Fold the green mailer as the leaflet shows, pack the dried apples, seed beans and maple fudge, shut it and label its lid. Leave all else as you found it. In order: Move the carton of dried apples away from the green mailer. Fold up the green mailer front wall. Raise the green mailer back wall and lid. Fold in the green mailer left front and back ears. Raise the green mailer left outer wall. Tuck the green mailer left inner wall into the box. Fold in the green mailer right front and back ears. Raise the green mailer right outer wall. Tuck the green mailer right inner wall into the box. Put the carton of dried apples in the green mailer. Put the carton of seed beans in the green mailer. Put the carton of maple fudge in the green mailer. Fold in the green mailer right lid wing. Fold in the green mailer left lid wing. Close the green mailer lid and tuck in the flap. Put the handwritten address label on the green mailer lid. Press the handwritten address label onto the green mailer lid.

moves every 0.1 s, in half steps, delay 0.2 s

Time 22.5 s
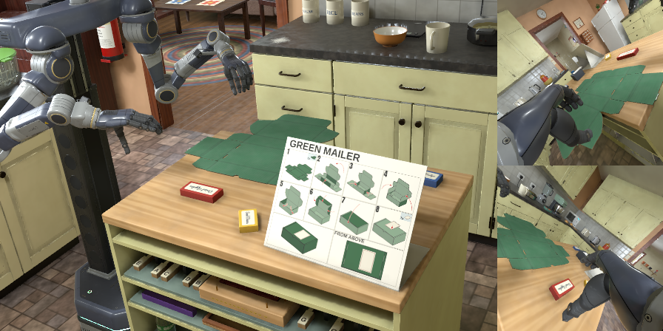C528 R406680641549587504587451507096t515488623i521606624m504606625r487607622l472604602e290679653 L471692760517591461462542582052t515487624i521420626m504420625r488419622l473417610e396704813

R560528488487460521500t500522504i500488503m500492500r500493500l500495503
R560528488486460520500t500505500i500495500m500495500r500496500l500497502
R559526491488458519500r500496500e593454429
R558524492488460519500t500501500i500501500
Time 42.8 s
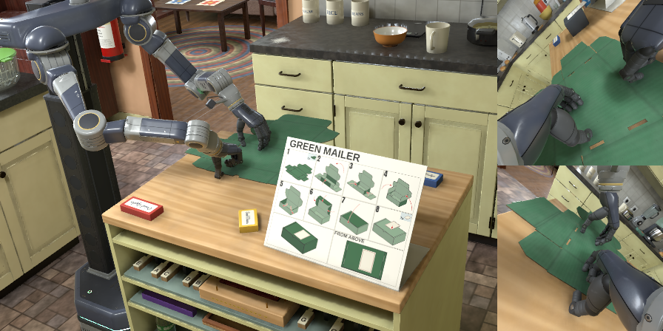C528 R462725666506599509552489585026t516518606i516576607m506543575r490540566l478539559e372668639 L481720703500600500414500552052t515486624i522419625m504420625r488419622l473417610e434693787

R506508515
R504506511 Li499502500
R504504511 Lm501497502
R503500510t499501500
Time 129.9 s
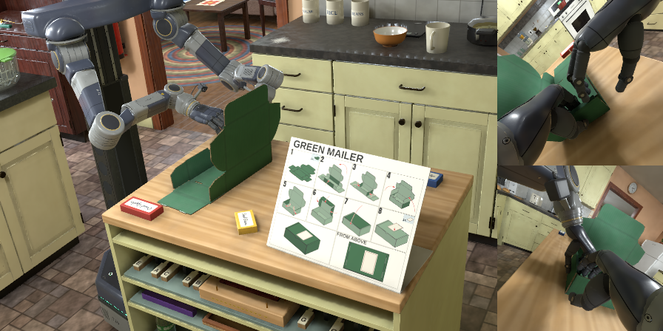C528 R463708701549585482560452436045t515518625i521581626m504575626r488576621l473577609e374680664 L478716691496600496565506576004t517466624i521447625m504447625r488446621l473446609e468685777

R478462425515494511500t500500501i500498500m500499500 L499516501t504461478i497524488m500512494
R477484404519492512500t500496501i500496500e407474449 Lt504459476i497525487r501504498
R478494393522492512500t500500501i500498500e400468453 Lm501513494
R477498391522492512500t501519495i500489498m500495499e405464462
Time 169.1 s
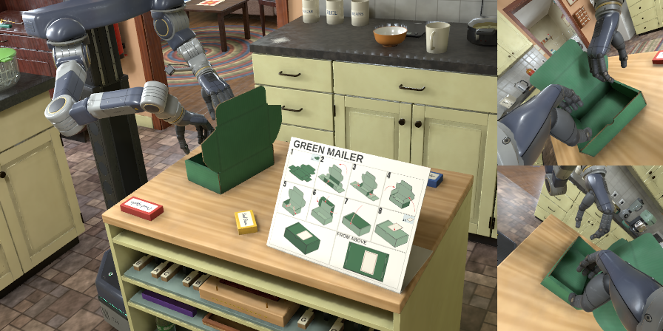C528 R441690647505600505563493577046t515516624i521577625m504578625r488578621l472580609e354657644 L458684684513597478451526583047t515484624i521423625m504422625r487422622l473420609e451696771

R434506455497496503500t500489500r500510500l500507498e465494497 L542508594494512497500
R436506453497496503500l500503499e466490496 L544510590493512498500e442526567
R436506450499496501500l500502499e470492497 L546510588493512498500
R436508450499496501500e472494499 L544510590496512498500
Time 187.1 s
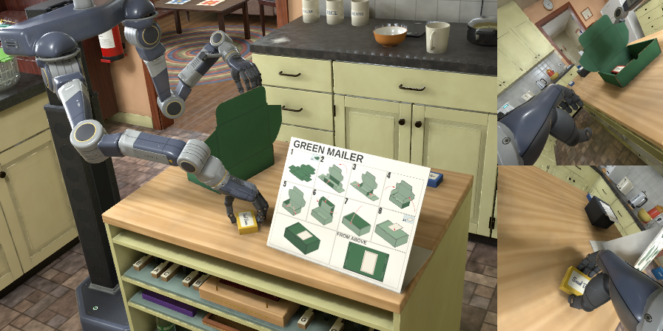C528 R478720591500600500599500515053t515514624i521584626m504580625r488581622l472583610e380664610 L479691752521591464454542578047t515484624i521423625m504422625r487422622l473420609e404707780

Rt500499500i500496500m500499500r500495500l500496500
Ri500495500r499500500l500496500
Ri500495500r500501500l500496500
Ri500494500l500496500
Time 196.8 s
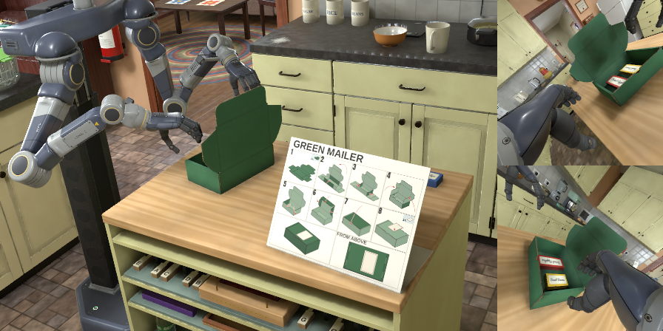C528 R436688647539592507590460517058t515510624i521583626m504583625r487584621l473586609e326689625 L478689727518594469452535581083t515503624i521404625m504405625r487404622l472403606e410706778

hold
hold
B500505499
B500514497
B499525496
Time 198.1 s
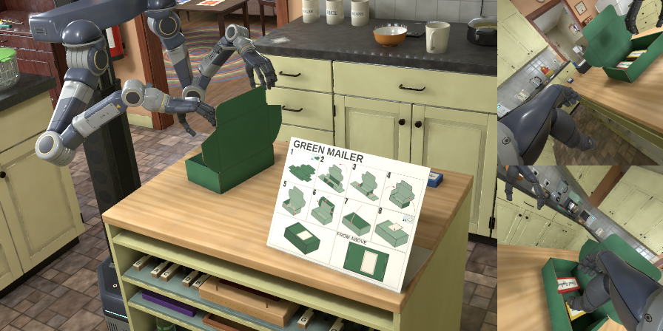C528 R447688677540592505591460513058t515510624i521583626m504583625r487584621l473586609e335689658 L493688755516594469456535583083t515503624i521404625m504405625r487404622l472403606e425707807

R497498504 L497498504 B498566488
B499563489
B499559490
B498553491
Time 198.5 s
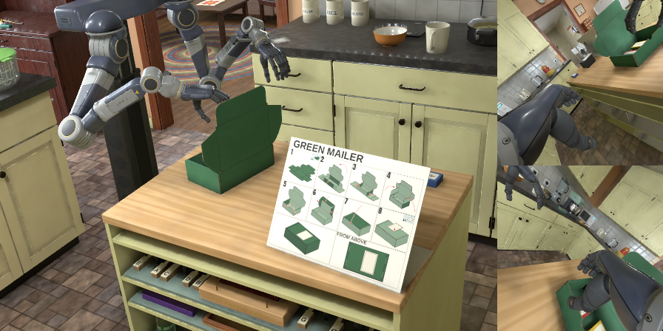C528 R457688701540592504591460509058t515510624i521583626m504583625r487584621l473586609e344688685 L505688777515594468459535584083t515503624i521404625m504405625r487404622l472403606e440707831

B498546491
B499538493
B499529495
B499520497
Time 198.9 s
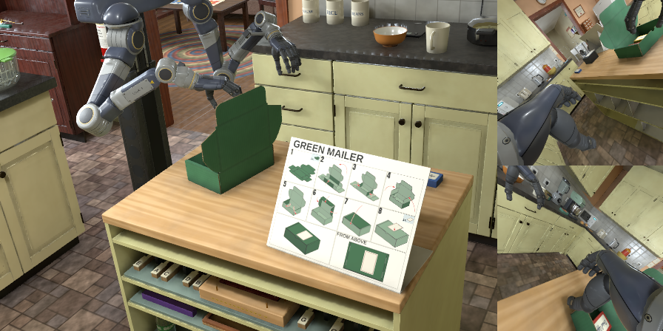C528 R465688719540592502592460507058t515510624i521583626m504583625r487584621l473586609e352689707 L516688794514593467462536585083t515503624i521404625m504405625r487404622l472403606e452707850

B500510498
B503505498
B508509496
B514519492
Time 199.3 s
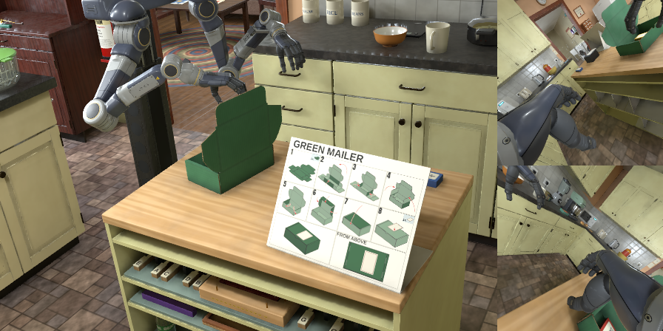C528 R468688725540592502592460506058t515510624i521583626m504583625r487584621l473586609e356689716 L519688799514593467462535586083t515503624i521404625m504405625r487404622l472403606e457707858

B520529488
B527538486
B532544483
B535548481
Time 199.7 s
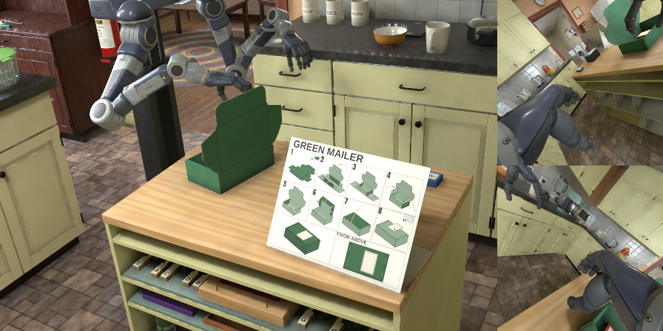C528 R475688726540592501592460503058t515510624i521583626m504583625r487584621l473586609e362689720 L529688799513594467465535587083t515503624i521404625m504405625r487404622l472403606e467707860

B537551479
B539552479
B538551479
B537550480
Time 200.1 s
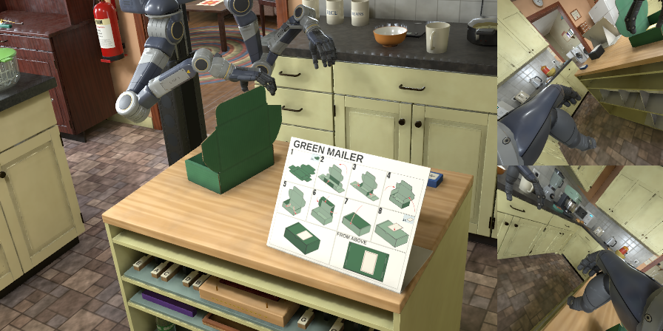C528 R496688731540592499592460498058t515510624i521583626m504583625r487584621l473586609e381689732 L553688801511594467470535589083t515503624i521404625m504405625r487404622l472403606e493706865

B534547481
B530541484
B524534487
B519526489
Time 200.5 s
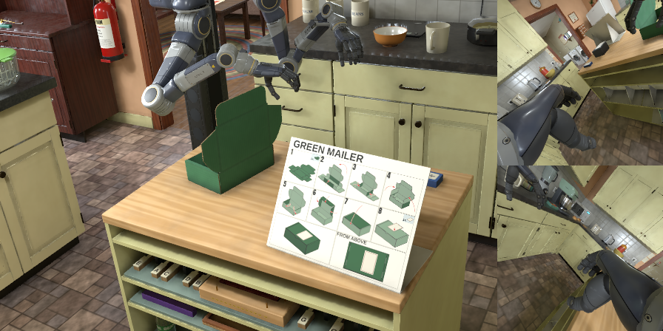C528 R518688736539592496592460492058t515510624i521583626m504583625r487584621l473586609e405689745 L579689802508594466476535590083t515503624i521404625m504405625r487404622l472403606e527707869

B513517493
B506508497
B503503498
B507503494
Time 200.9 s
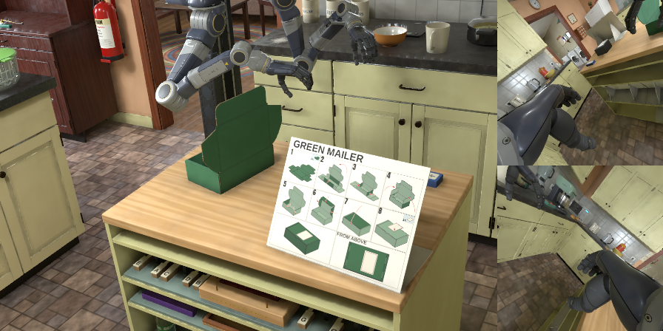C528 R525688737539592495591460490058t515510624i521583626m504583625r487584621l473586609e412689748 L588689801508594466478535591083t515503624i521404625m504405625r487404622l472403606e537707870

B514507489
B521511485
B528515481
B534517476
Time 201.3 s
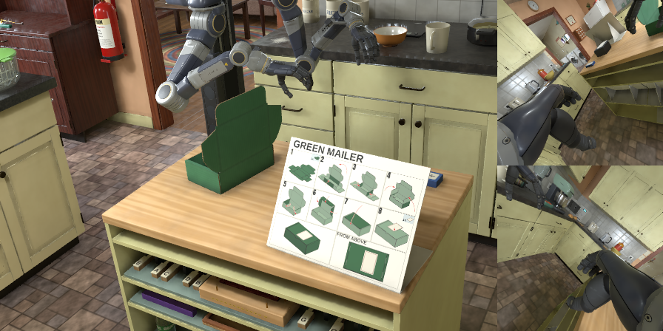C528 R526688733540592494591460487058t515510624i521583626m504583625r487584621l473586609e416689748 L592688796507594465481535592083t515503624i521404625m504405625r487404622l472403606e544707867

B539520472
B544522469
B549524466
B553526462
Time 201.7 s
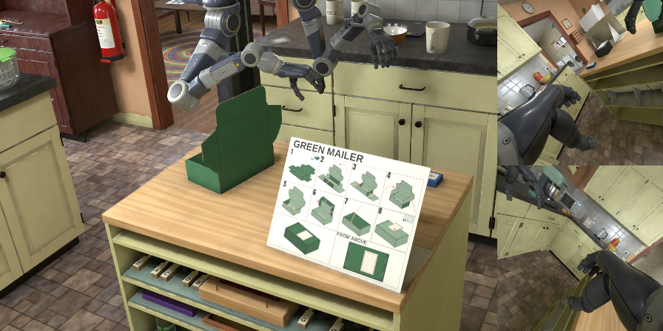C528 R535688726539592491590460481058t515510624i521583626m504583625r487584621l473586609e424689748 L604688783505594465487535593083t515503624i521404625m504405625r487404622l472403606e559706859

B557528460
B560529458
B562530456
B563530455
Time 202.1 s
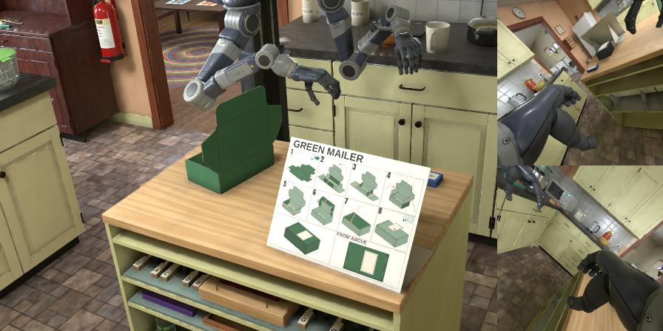C528 R547688711538592487587460471058t515510624i521583626m504583625r487584621l473586609e438689746 L623688760500594465498535594083t515503624i521404625m504405625r487404622l472403606e585706841

B564531455
B564531455
B563531455
B562530456
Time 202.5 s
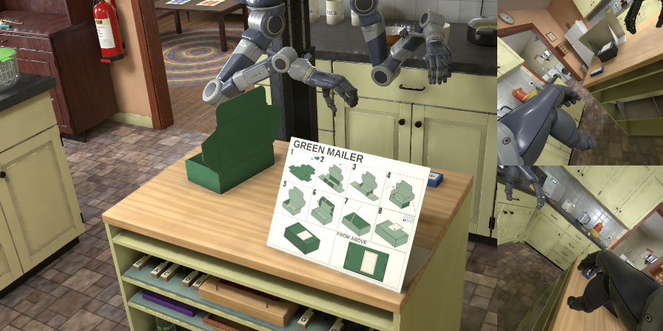C528 R558688692536592482582460459058t515510624i521583626m504583625r487584621l473586609e455689742 L640688730496594465511535593083t515503624i521404625m504405625r487404622l472403606e613706816

B560529457
B558528459
B554526462
B550524465
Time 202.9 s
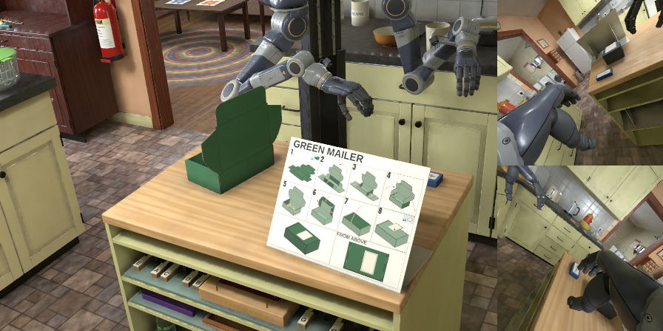C528 R568688670532592477575460447058t515510624i521583626m504583625r487584621l473586609e475689734 L654688696490594466524535590083t515503624i521404625m504405625r487404622l472403606e643707781

B546523468
B541521471
B535518475
B529514479
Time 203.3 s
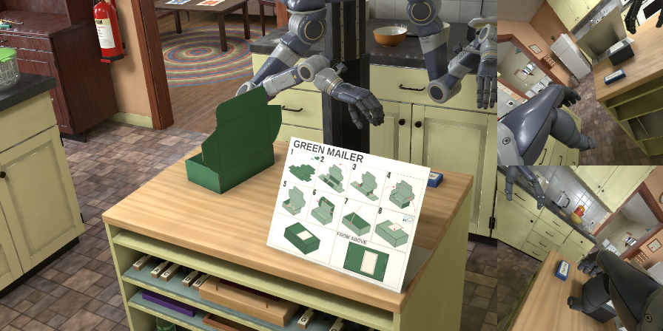C528 R572688656530592474570460441058t515510624i521583626m504583625r487584621l473586609e484689729 L660688674487594467532535588083t515503624i521404625m504405625r487404622l472403606e655707762

B523511483
B516509488
B509506493
hold
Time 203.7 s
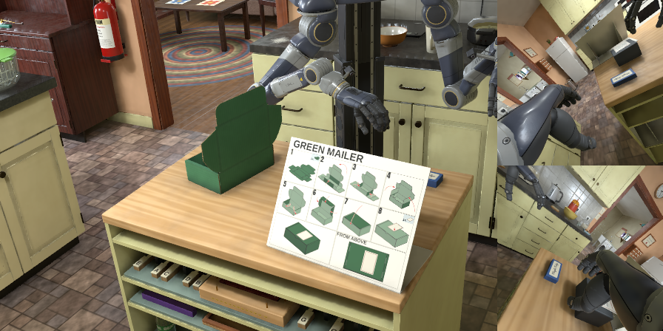C528 R573688646529592472566460437058t515510624i521583626m504583625r487584621l473586609e491689724 L663688659485594468538535586083t515503624i521404625m504405625r487404622l472403606e664707746

hold
hold
hold
hold
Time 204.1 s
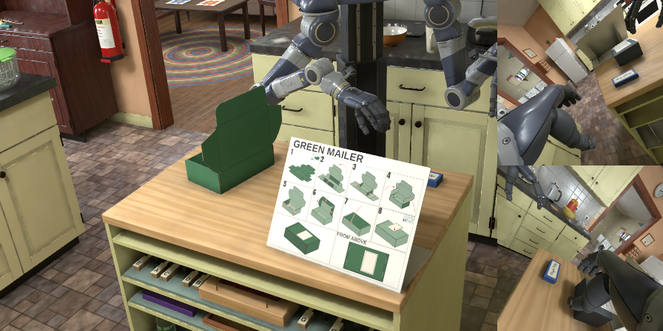C528 R573688646528592472566460436058t515510624i521583626m504583625r487584621l473586609e492689723 L663688658485594468538535585083t515503624i521404625m504405625r487404622l472403606e666707743

hold
hold
hold
hold
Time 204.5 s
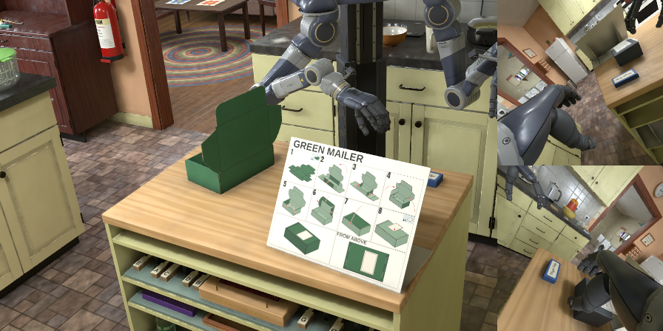C528 R573688645528592472566460436058t515510624i521583626m504583625r487584621l473586609e492689723 L663688658485594468538535585083t515503624i521404625m504405625r487404622l472403606e666707743

hold
L461504482505504497500
L424508463511508494500
L409510456514510490500
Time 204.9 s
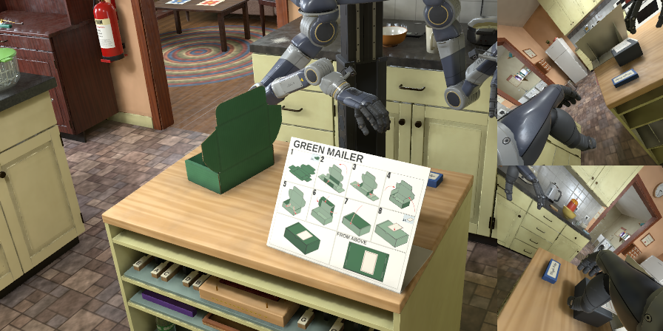C528 R573688646528592472566460436058t515510624i521583626m504583625r487584621l473586609e492689723 L662688657485594468538535586083t515503624i521404625m504405625r487404622l472403606e666707743

L406510458514510490500
L406510458512510492500
L408510458512508492500
L410510458512508492500
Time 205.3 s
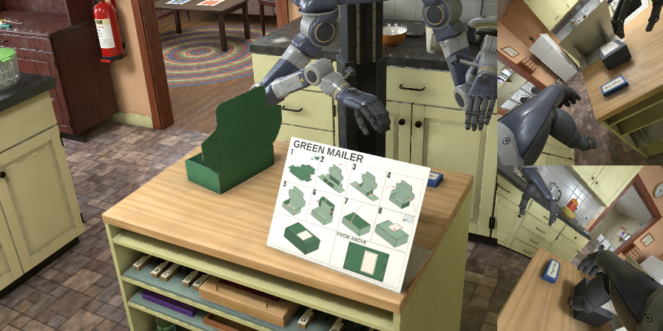C528 R573688645528592472566460436058t515510624i521583626m504583625r487584621l473586609e492689723 L642691648490597480547523585083t515503624i521404625m504405625r487404622l472403606e670703733

L410510458512510492500
L408510458514510492500
L410512458513508494500e482456423
L417520464511508494500e477462437
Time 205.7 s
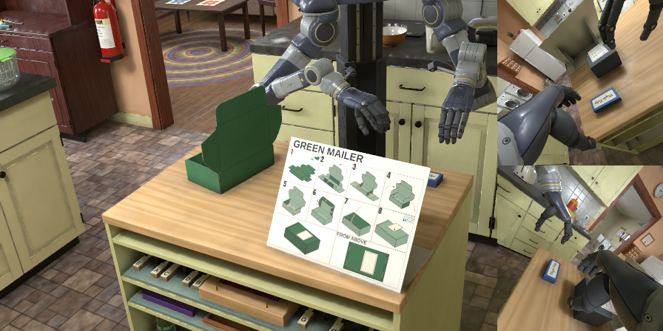C528 R573688646528592472566460436058t515510624i521583626m504583625r487584621l473586609e492689723 L622694639495599490554511583083t515503624i521404625m504405625r487404622l472403606e671697717

L431530468507508495500
L451552478505506497500
L474566489502502498500
L492546498
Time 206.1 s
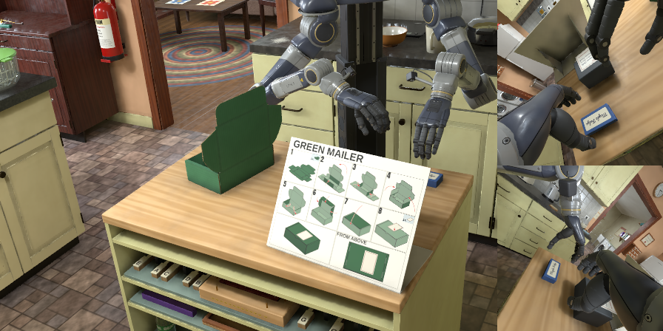C528 R573688646528592472566460436058t515510624i521583626m504583625r487584621l473586609e492689723 L604701630500600499560500580083t515503624i521404625m504404625r487404622l472403606e665689702

L500516502
hold
L502498502500500500500
L502498502
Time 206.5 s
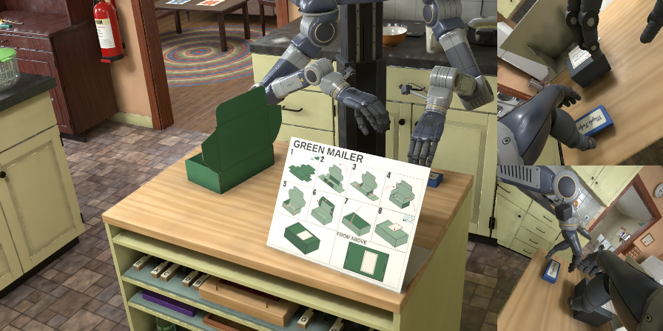C528 R573688646528592472566460436058t515510624i521583626m504583625r487584621l473586609e492689723 L603708630500600500560500580083t515503624i521404625m504404625r487404622l472403606e663691704

L502502502t500495500i500505500m500504500r501503500l500503501
L501526504t500494500m500505500r501504500l500504502
L500550508i500505500m500505500r500504500l500503501
L500554508t500495500i500503500m500501500r500505500l500503501
L499542504t500481500i500511501m500505500
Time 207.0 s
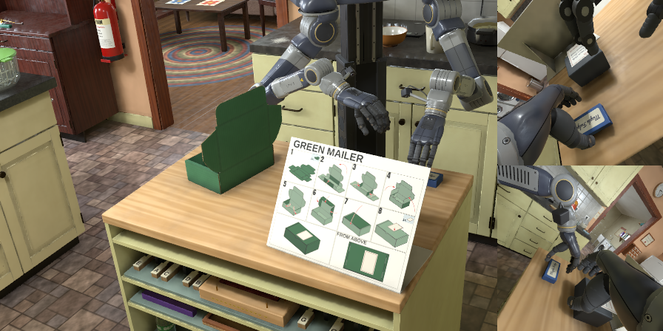C528 R573688646528592472566460436058t515510624i521583626m504583625r487584621l473586609e492689723 L603712630500600500560500580074t515498624i521408625m504408625r488407622l472406608e663691705

L500524502t500493500i500504500m500502500
Lt500503500i500499500l500502501
Lt500510500
Ll500500501
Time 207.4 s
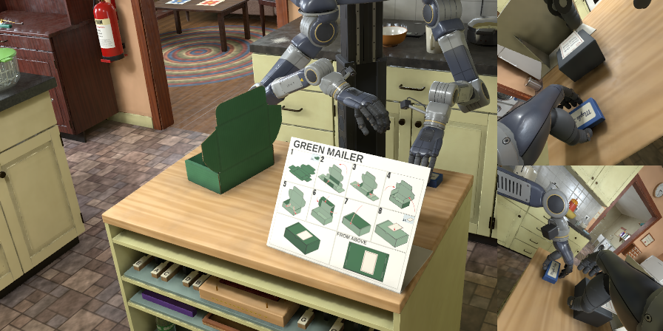C528 R573688646528592472566460436058t515510624i521583626m504583625r487584621l473586609e492689723 L603719631500600500560500580058t515486625i521415626m504412625r488411622l472409608e663695709

Lt500496500i500504500m500504500r500504500l500505500
Lt500496500i500504500m500505500l500504500
Lt500496500i500504500m500505500r500505500
Lt500496500i500504500m500505500r500505500l499498499
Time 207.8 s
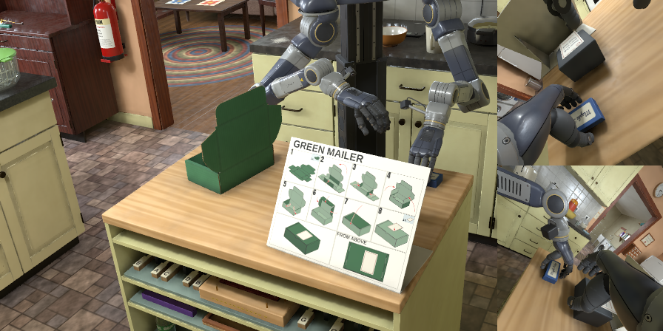C528 R573688646528592472566460436058t515510624i521583626m504583625r487584621l473586609e492689723 L603719631500600500560500580064t515492625i521414626m504414625r488413622l473414610e663695709

Li500504500m500505500r500505500l499497498
Lt500496500i500505500m500505500r500505500l499497498
Lt500496500i500505500m500505500r500505500l499492498
Lt500496500i500505500m500505500r500505500
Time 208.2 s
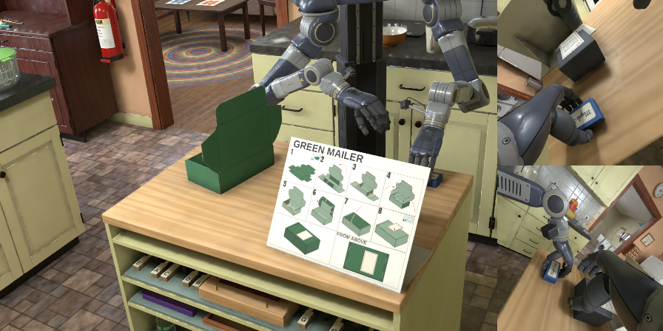C528 R573688646528592472566460436058t515510624i521583626m504583625r487584621l473586609e492689723 L603719631500600500560500580053t515488625i521419626m504420625r488419622l473417611e663695709

Lt499496500i500505500m500501500r500505500
Lt499501500i500502500m500499500r500505500
Lt500493499i500503499m500502499r500501500
Lt501486498i500506499m500504499r500502499
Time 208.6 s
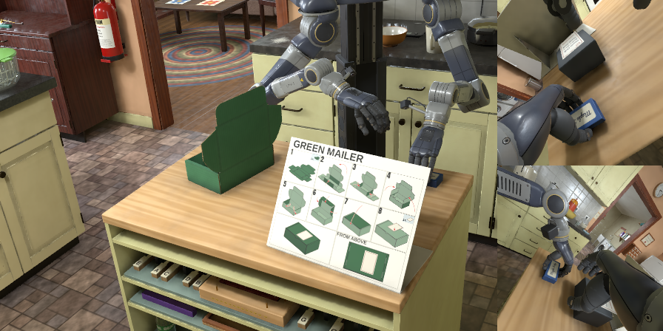C528 R573688646528592472566460436058t515510624i521583626m504583625r487584621l473586609e492689723 L603719631500600500560500580048t515486625i521424626m504423626r488424622l472410609e663695709

Lt501480497i500508499m500505499r500503499l500501500
Lt501482497r500503499
L502492502t500482497i500510499m501506499r500502500
L504454503l500502500
L507416503i500510498
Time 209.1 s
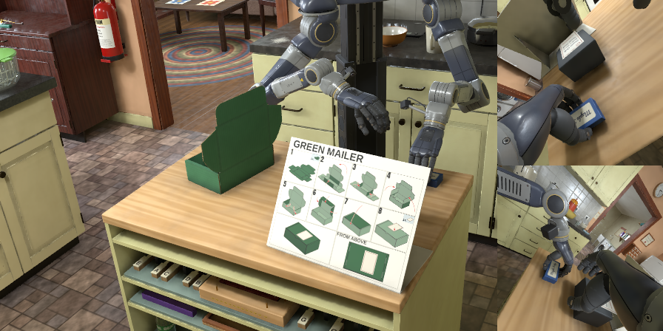C528 R573688646528592472566460436058t515510624i521583626m504583625r487584621l473586609e492689723 L603719631500600500560500580045t516484624i521424625m504424625r487424622l472411609e663695709

L522410510500502500500m500506499r500503499
L541424518l500502500e527478485
L567444525500504500500
L586464531500506500500
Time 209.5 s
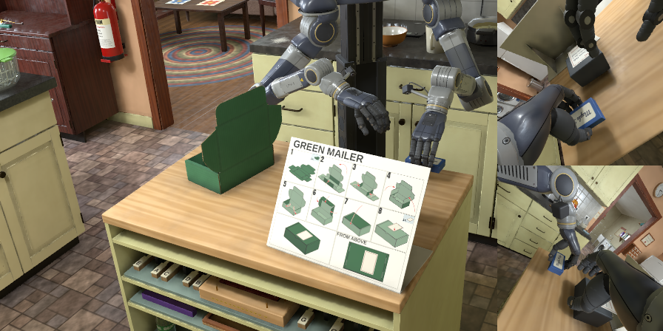C528 R573688646528592472566460436058t515510624i521583626m504583625r487584621l473586609e492689723 L605706632500600500560500580045t516484624i521424625m504424625r487424622l472413609e664691705

L597476535502506500500l500502500
L601480538502506500500
L603482538500508500500
L603482538500508500500
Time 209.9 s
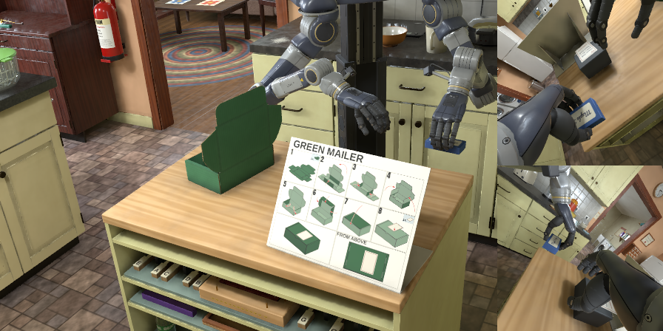C528 R573688646528592472566460436058t515510624i521583626m504583625r487584621l473586609e492688724 L622697638500600500563500578045t516484624i521424625m504424625r487425621l472415609e672691709

L603482538500506500500l500501500
L602482540502506500500
L602482540502506498500e539492528
L597484535500506498500
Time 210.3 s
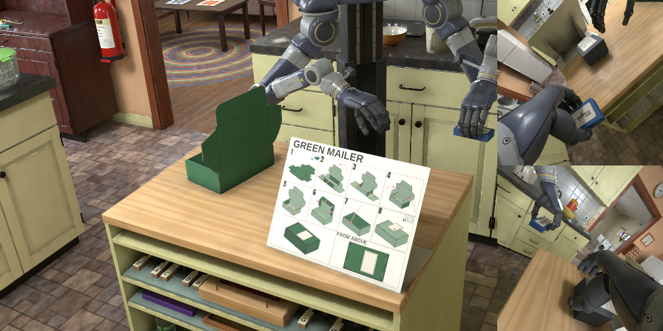C528 R573688646528592472566460436058t515510624i521583626m504583625r487584621l473586609e492688723 L644693645500600499567501575045t516484625i521424625m504424625r487425621l472417609e679693718

L561490522500504500500l500501500
hold
L500498502
Lr501502500l500502500
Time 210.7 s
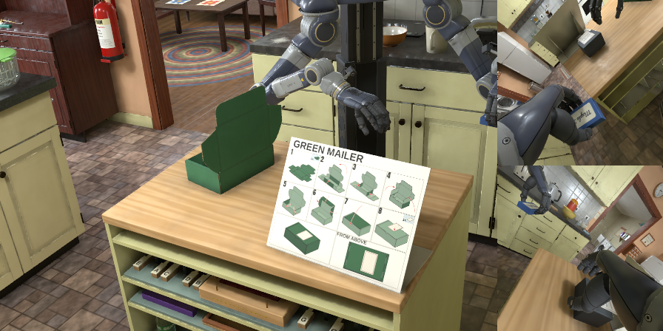C528 R574688646528592472566460436058t515510624i521583626m504583625r487584621l473586609e492688723 L663690652500600499570501572045t516484625i521424625m504424625r487425621l472418609e686692723

hold
hold
B499499501
Ll500502500 B494497504
